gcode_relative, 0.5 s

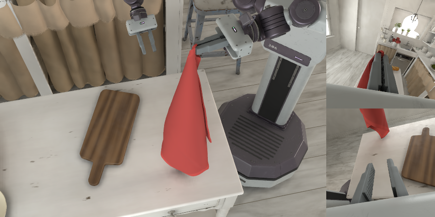R 389 -440 998, 54 70 -47, 79 -62 0, 29. L 598 -148 1413, 82 -57 -3, -57 -82 0, 2. Camera 1166 153 2175, -43 -30 -85, -55 83 -1

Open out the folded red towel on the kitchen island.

T2 G91 G1 X0.0 Y0.0 Z0.0 A0.0 B0.0 C0.0 S0.0
